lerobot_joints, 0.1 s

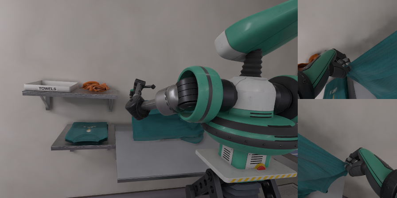R joints 64 33 -33 61 41 -57 8, 726 -331 1117, 28 1 -96, 96 1 28, 0, tips 15 48 121, 20 59 126, 3 57 125, -13 52 122, -28 53 109. L joints 61 31 -35 65 34 -55 16, 726 289 1096, 30 0 -95, -95 0 -30, 0, tips 18 -45 121, 24 -60 126, 3 -58 125, -13 -52 122, -27 -54 109. Torso joints 355. Base. Camera -484 488 1354, 95 -23 -19, -22 -97 9
{"right_j1.pos": 64.1, "right_j2.pos": 33.2, "right_j3.pos": -32.7, "right_j4.pos": 60.5, "right_j5.pos": 40.8, "right_j6.pos": -56.7, "right_j7.pos": 7.9, "right_grip.pos": 0, "right_thumb_x.pos": 14.6, "right_thumb_y.pos": 47.9, "right_thumb_z.pos": 121.0, "right_index_x.pos": 20.1, "right_index_y.pos": 59.4, "right_index_z.pos": 126.0, "right_middle_x.pos": 3.0, "right_middle_y.pos": 56.9, "right_middle_z.pos": 125.5, "right_ring_x.pos": -12.5, "right_ring_y.pos": 51.6, "right_ring_z.pos": 121.8, "right_little_x.pos": -27.7, "right_little_y.pos": 52.6, "right_little_z.pos": 109.4, "left_j1.pos": 60.8, "left_j2.pos": 31.2, "left_j3.pos": -35.0, "left_j4.pos": 65.1, "left_j5.pos": 34.3, "left_j6.pos": -55.3, "left_j7.pos": 16.3, "left_grip.pos": 0, "left_thumb_x.pos": 17.9, "left_thumb_y.pos": -45.4, "left_thumb_z.pos": 121.1, "left_index_x.pos": 23.8, "left_index_y.pos": -59.7, "left_index_z.pos": 126.0, "left_middle_x.pos": 3.4, "left_middle_y.pos": -57.6, "left_middle_z.pos": 124.6, "left_ring_x.pos": -13.0, "left_ring_y.pos": -52.3, "left_ring_z.pos": 122.0, "left_little_x.pos": -27.1, "left_little_y.pos": -53.7, "left_little_z.pos": 109.3, "t1.pos": 355.5, "forward.pos": 0.0, "left.pos": 0.0, "turn_left.pos": 0.0}

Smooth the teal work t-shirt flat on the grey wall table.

{"right_j1.pos": 64.1, "right_j2.pos": 33.3, "right_j3.pos": -32.7, "right_j4.pos": 60.6, "right_j5.pos": 40.8, "right_j6.pos": -56.7, "right_j7.pos": 7.9, "right_grip.pos": 0, "right_thumb_x.pos": 19.1, "right_thumb_y.pos": 70.3, "right_thumb_z.pos": 108.7, "right_index_x.pos": 20.1, "right_index_y.pos": 39.9, "right_index_z.pos": 117.7, "right_middle_x.pos": 4.4, "right_middle_y.pos": 47.9, "right_middle_z.pos": 120.9, "right_ring_x.pos": -12.5, "right_ring_y.pos": 51.5, "right_ring_z.pos": 121.8, "right_little_x.pos": -27.6, "right_little_y.pos": 53.1, "right_little_z.pos": 109.4, "left_j1.pos": 60.7, "left_j2.pos": 31.3, "left_j3.pos": -35.0, "left_j4.pos": 65.2, "left_j5.pos": 34.3, "left_j6.pos": -55.4, "left_j7.pos": 16.3, "left_grip.pos": 0, "left_thumb_x.pos": 19.1, "left_thumb_y.pos": -67.9, "left_thumb_z.pos": 108.9, "left_index_x.pos": 20.0, "left_index_y.pos": -40.5, "left_index_z.pos": 118.0, "left_middle_x.pos": 4.1, "left_middle_y.pos": -48.9, "left_middle_z.pos": 120.5, "left_ring_x.pos": -13.0, "left_ring_y.pos": -52.2, "left_ring_z.pos": 122.0, "left_little_x.pos": -27.5, "left_little_y.pos": -54.1, "left_little_z.pos": 109.3, "t1.pos": 355.5, "forward.pos": 0.0, "left.pos": -0.1, "turn_left.pos": 0.0}
